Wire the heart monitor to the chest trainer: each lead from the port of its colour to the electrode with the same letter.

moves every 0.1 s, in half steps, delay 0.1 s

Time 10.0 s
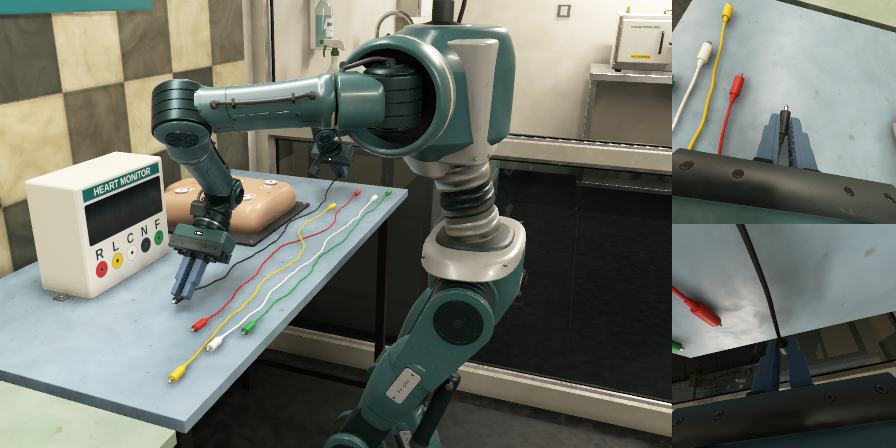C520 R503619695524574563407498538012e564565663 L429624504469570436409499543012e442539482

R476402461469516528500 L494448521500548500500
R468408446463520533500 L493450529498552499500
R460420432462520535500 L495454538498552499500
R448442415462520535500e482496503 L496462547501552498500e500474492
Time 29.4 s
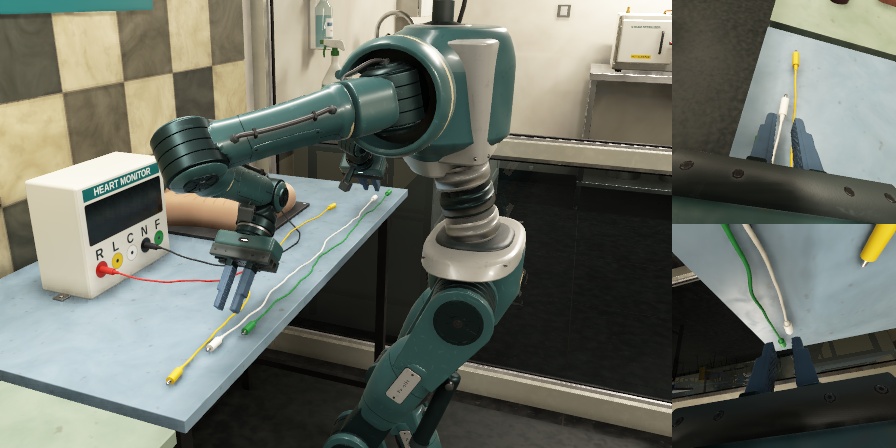C520 R523619657526571566407500536020e561553668 L454620480474570434407499536020e451548452

R501506511 L496506493
R503516524 L491516481
R507524531 L490524470
R507530533 L489530467
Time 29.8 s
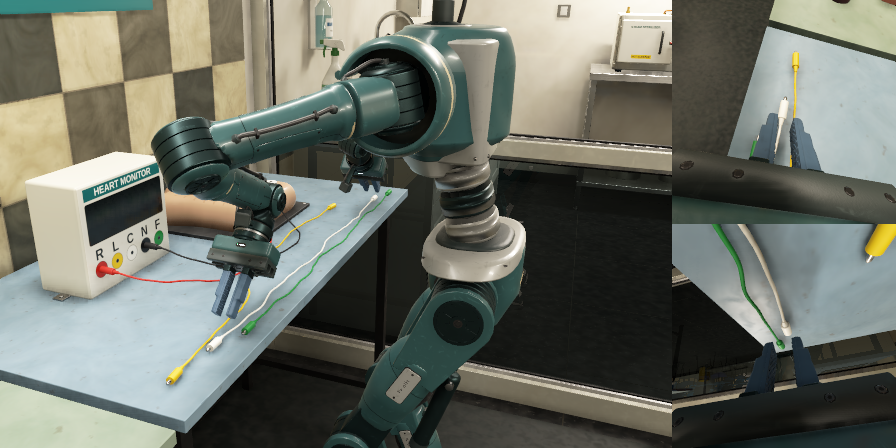C520 R523622660526571566407500536020e562553668 L452622478474570434407499536017e452548450

R505532531 L489532474
R503530524 L492530479
R504526516 L496524486
R504520507 L497518491
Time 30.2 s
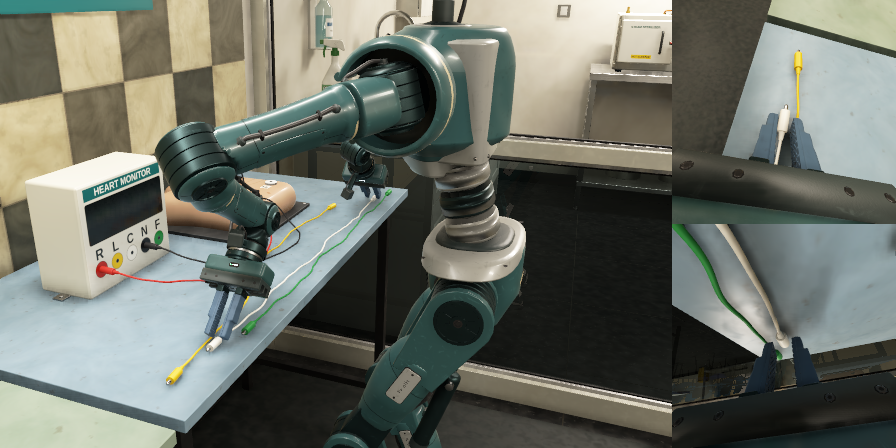C520 R525628666526571566407500536020e565553668 L451629472474570434407499536017e454549447

R501510502 L497512495
R500504500 L501506498501500498500
hold
hold
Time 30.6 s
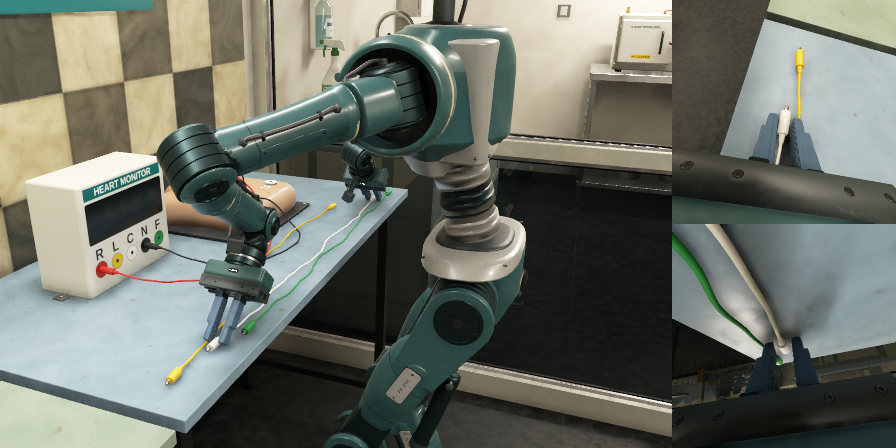C520 R525630667525571566407500536020e565553667 L450630472474571434407499536017e454549447

hold
R500504500500500500496 L500504500
R500504500498500499480 L500502500499500498483
R500506500498500499500
hold
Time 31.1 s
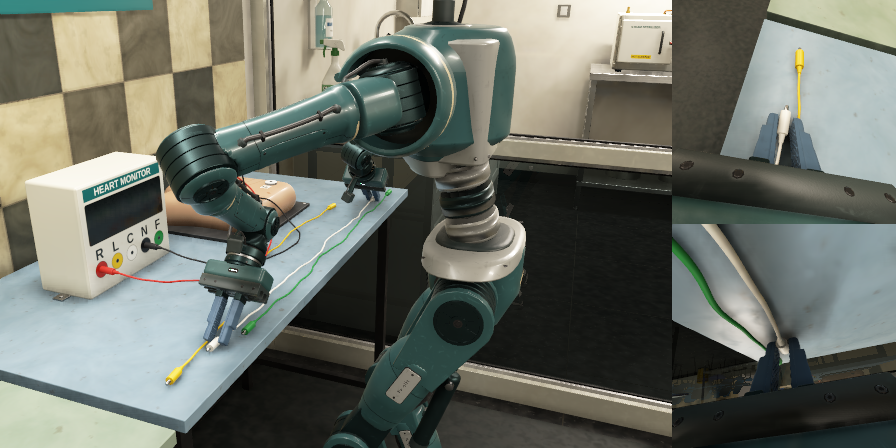C520 R525630667525571566407499536012e565553667 L450630472474570434407500536013e454550447

hold
R502502501 L500498500
R496482499 L497482503
R489454497498500501500 L495462509502504501500
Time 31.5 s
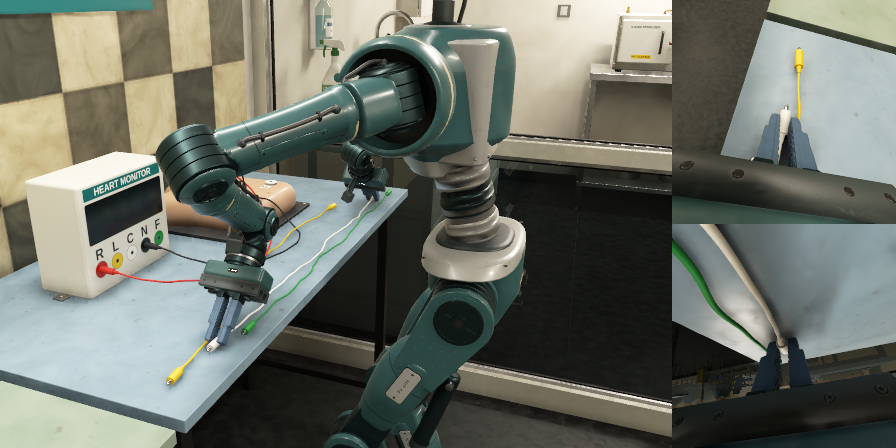C520 R525629667525571566407500536011e565553667 L450630472474570434407500536011e454550447

R478424491491506510500 L488442519502520501500
R471408487480510517500 L481430528500536500500
R465404485471516527500 L475430542498548499500e493462502
R457406483465520533500 L469440553498554499500e488462511
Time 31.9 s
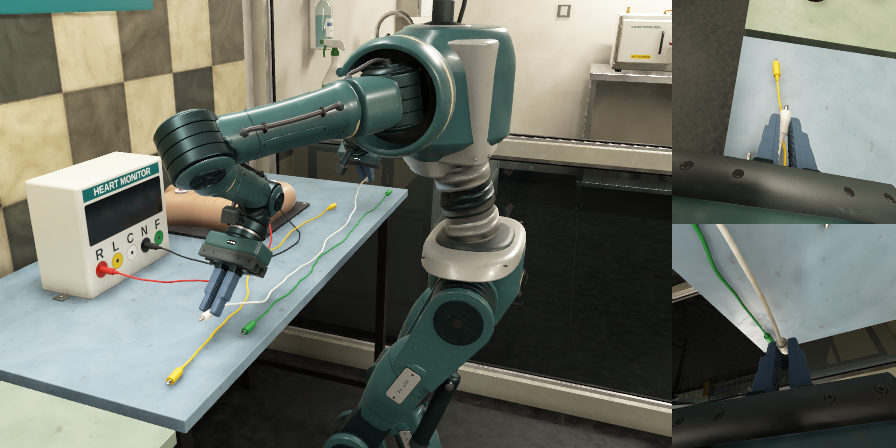C520 R519613665521579557409495541011e569547669 L447617477463571440415500553011e454544444

R440416476462520536500 L463456566500556500500e486468519
R421432470462520536500 L460470576500556500500e484476526
R404456467462522536500 L459484582500556500500e482480530
R392476463460522536500 L458494583500558500500e486482525
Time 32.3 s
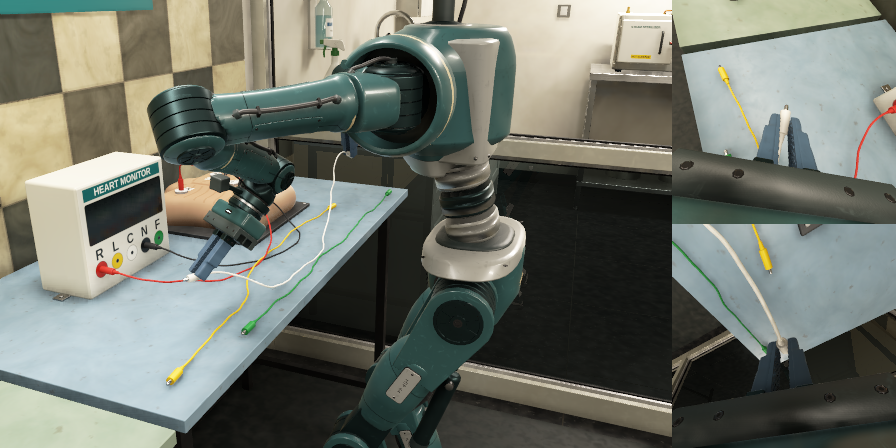C520 R505596659504595530419485557011e575539669 L439608491441571460444501583011e451537448

R388488462460520536500 L460498584502558501500e490486520
R386494461461520538500 L462502585502556501500
R386498461461522538500 L461502586500556500500
R386500463459522538500e465514500 L462504585501556498500e508522486
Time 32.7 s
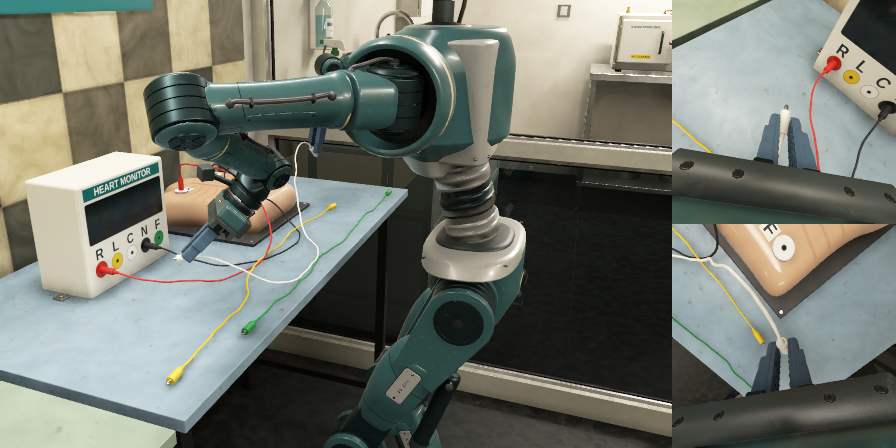C520 R481594651479598502434484573011e566541670 L431608510430570488483500599011e449534453

R384498463459522538500 L461508582501558498500
R386496463461522538500 L457514575502556501500
R387496466461522538500 L453524567502546501500
R386500468464520535500 L448536553500534500500
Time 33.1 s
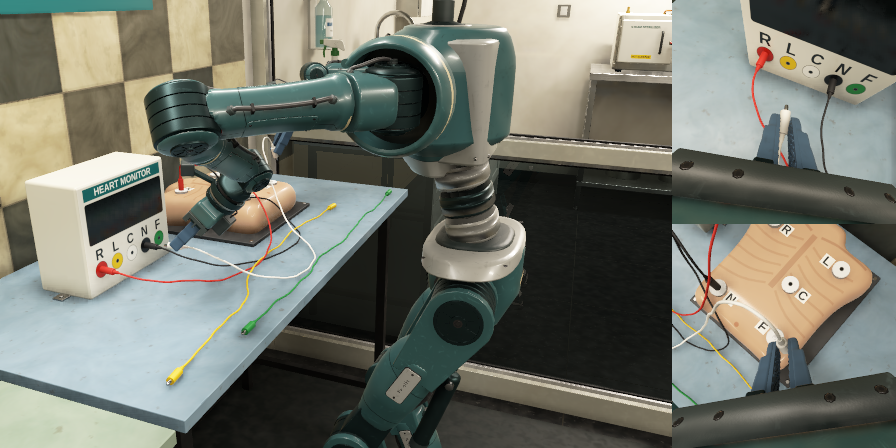C520 R456593643452585480450492586011e558545669 L422610527431570517525501597011e449536452

R390512469473516527500 L442544539500520500500
R402526472482510518500 L437542527
R437540481 L446528519
R473546492499502504500 L461512513
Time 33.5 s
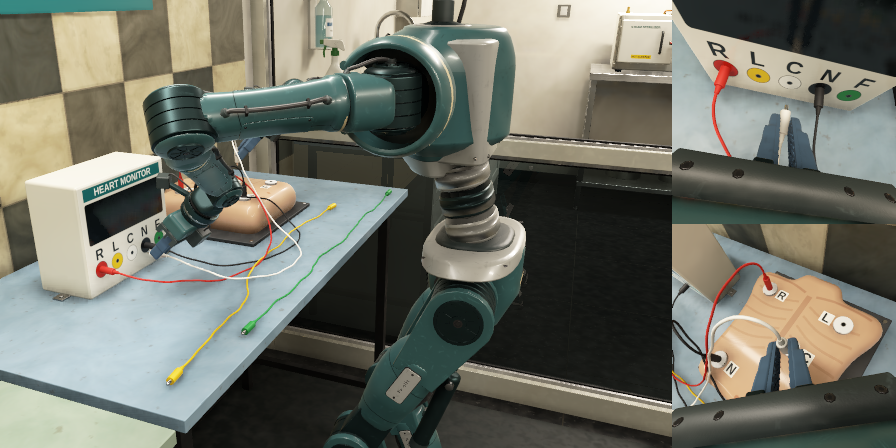C520 R434595637436571471459501591011e546554666 L409618535434570525537501593011e447538458

R494532498e493508496 L481502507
hold
L500500500
hold
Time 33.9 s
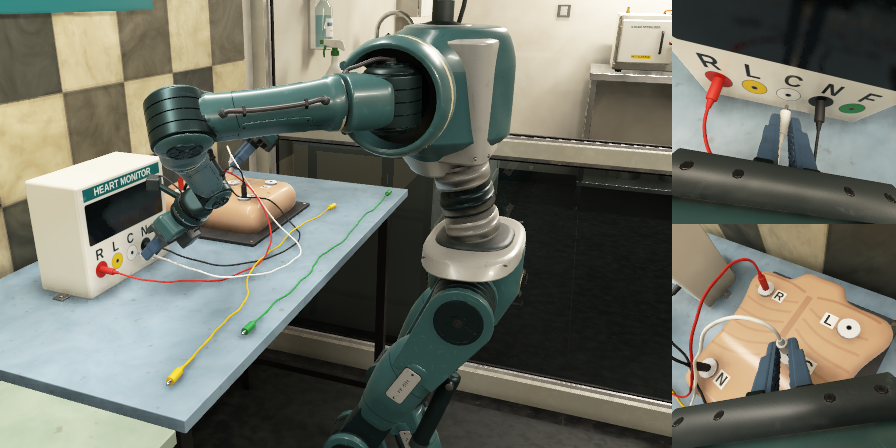C520 R432600636435570472460500592011e543556664 L406619537434570525536501593011e446539460

L500500500
hold
R500502500
R500504500
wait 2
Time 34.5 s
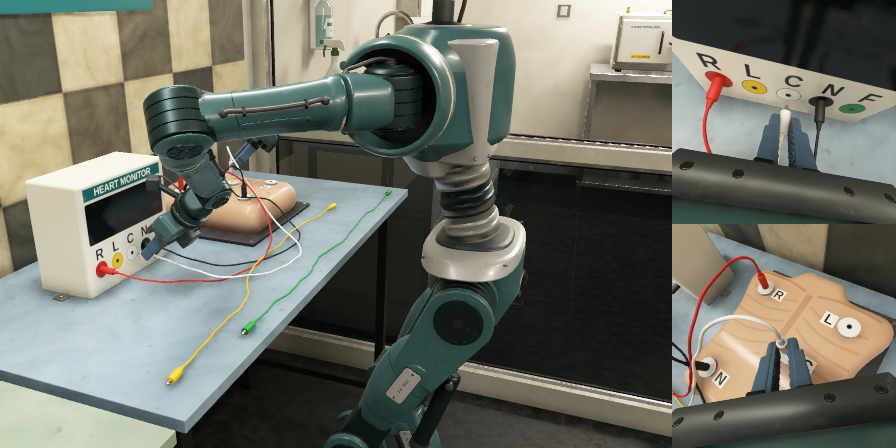C520 R432601636435570472460500592011e543556664 L406619537434570525536501593011e446539460

hold
R500508500 L491502503
R499518502498500501500 L484502506501498502500
R499522502 L483502507
R500518500 L486500506
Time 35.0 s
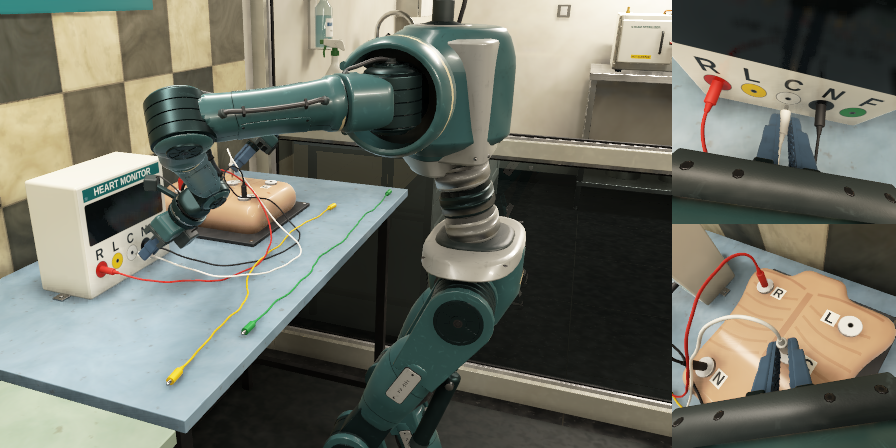C520 R432603637435570471460500592011e543557664 L404619537433570525536500593011e446539461

R500514500 L488498505
R500512500 L489498503
hold
hold
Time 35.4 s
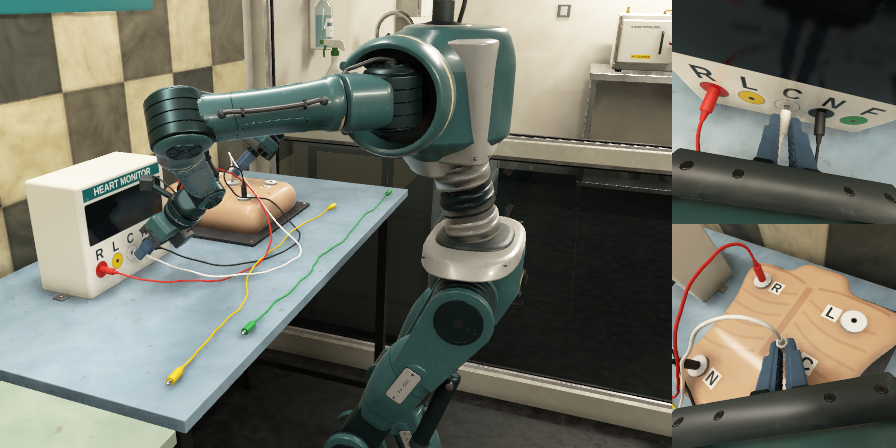C520 R432606636434570471460500592007e543559663 L402619538433570525535500594012e445539463

hold
hold
R500508500501500498500 L493500504501500498500e497492511
R500514500503500497500 L488500505499498496500e496488513
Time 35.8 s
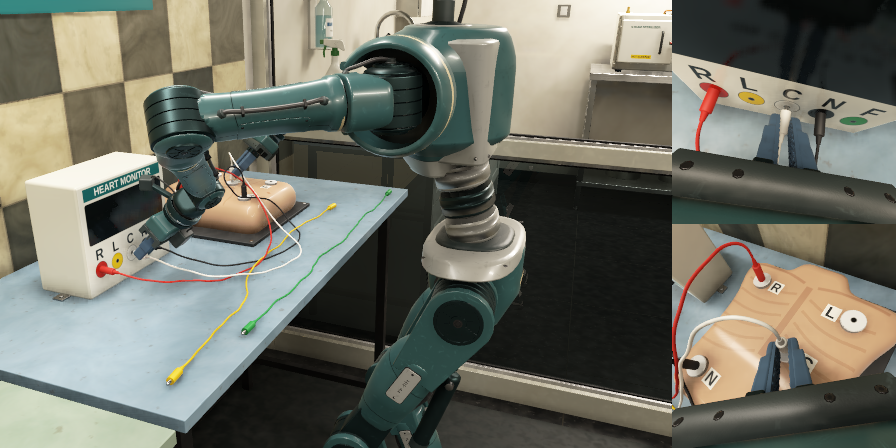C520 R432606637434570471460500592012e543559663 L402619538433570525535500594012e445539463

R500520500 L483498507499498496500
R500524500501500496500 L477498508
R500526500 L472498508
R500530500 L470498510
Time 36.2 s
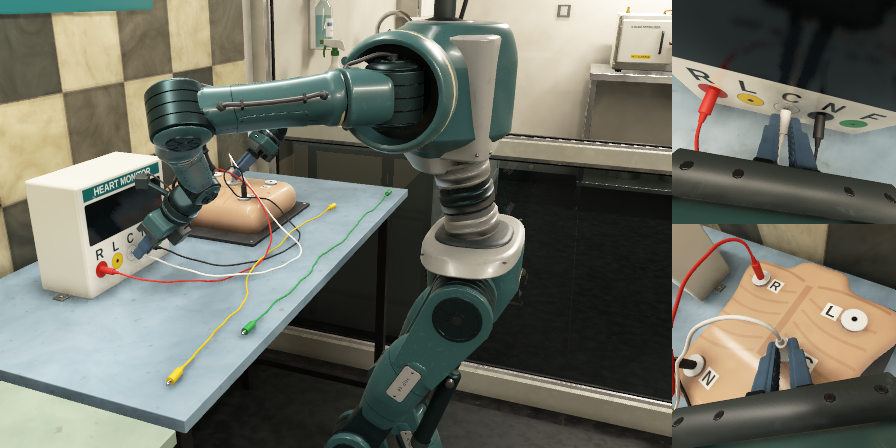C520 R432607636434570472460499592012e542558663 L401619539436573524534500594012e445537465

L474498509
hold
R500514500 L482498505
R500508500 L491500502
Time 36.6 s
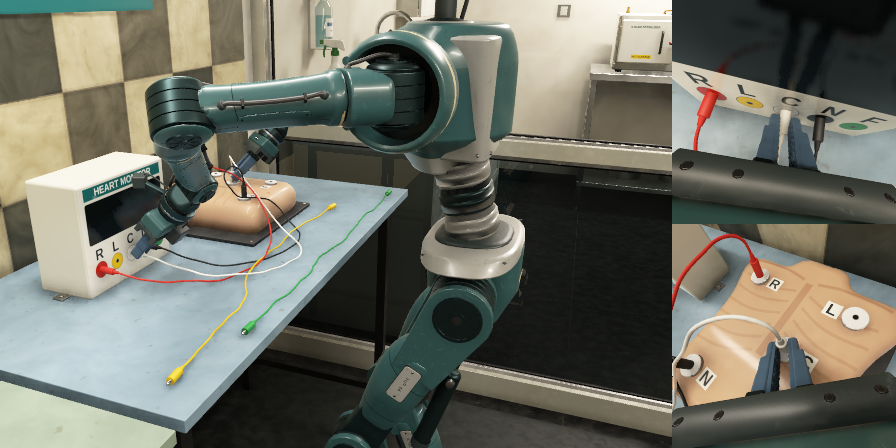C520 R432608636434570472460499592012e542559663 L400619539437574523534500594012e444537465

R500502500 L496500501
R500498500 L500500500
L501500498
hold
